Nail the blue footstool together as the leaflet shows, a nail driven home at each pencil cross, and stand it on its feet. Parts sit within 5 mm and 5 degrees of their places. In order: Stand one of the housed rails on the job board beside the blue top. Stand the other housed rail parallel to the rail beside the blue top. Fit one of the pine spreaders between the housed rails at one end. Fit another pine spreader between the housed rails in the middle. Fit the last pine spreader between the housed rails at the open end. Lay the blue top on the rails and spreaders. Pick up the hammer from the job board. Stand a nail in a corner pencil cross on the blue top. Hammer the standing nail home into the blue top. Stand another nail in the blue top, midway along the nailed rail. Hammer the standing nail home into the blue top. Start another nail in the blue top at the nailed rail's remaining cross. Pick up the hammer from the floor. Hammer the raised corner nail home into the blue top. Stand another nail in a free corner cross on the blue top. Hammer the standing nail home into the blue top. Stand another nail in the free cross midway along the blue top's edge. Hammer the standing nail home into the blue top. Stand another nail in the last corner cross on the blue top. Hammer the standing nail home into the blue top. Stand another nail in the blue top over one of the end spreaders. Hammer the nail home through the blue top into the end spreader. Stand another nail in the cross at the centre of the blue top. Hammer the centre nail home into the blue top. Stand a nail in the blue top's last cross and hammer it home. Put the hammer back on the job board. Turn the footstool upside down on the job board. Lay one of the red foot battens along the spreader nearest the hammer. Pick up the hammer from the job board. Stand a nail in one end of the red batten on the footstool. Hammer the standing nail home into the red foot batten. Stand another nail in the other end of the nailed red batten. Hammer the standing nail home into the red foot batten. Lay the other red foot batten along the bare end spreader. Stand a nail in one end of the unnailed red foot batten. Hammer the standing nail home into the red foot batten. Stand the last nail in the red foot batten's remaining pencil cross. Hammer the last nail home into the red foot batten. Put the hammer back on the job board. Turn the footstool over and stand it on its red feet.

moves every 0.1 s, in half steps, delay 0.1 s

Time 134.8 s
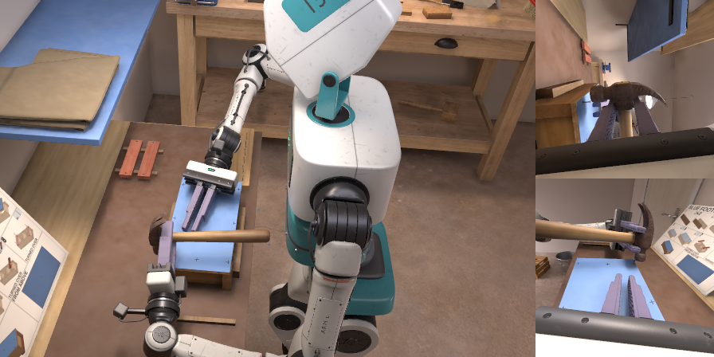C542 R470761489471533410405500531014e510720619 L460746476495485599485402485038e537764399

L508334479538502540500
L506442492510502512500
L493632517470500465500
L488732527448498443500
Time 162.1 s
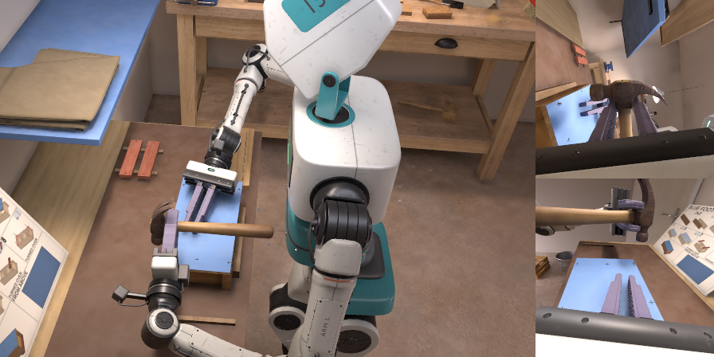C542 R469760489471533410405500530014e510720619 L463729473499477597499403477031e535763396

L496502501511502494500
L490644520470500464500
L488734529448500441500
L499548504490500488500
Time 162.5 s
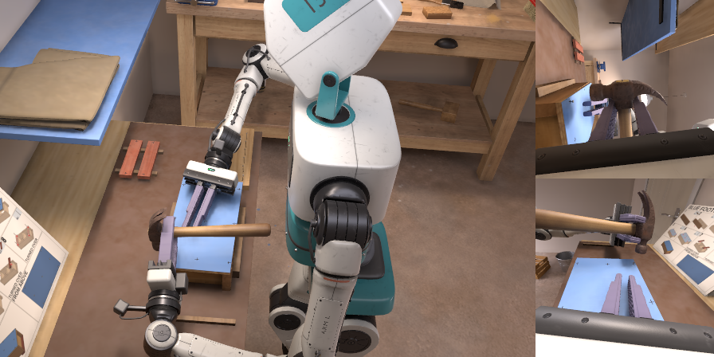C542 R469761489471533410405500530014e510720619 L461748476496486599479403485034e537763396

L509360481529500537500
R494502500500500500500 L489512504499500492500e497498499
Le505488482
hold
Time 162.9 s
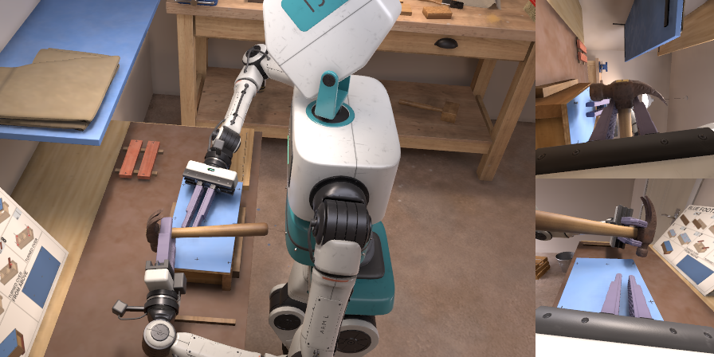C542 R469760489471532410405499530014e510720619 L460747476496486599479403486030e537763396

hold
hold
L500490500
L500472500
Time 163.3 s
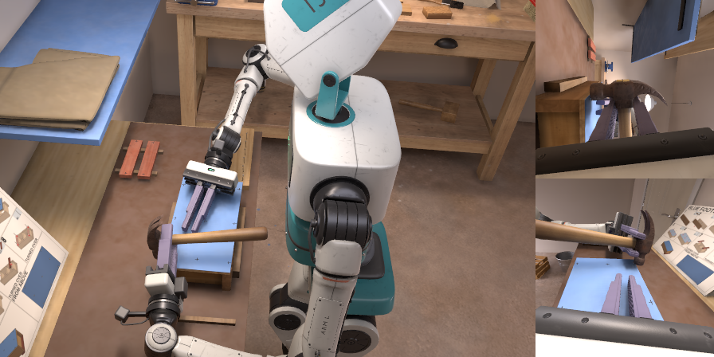C542 R469760489471533410405499530014e510720619 L460747476496487599478403487031e537763396

L503462497494500508500
L511468494489500518500
L512476492488502523500
L510482493488502523500
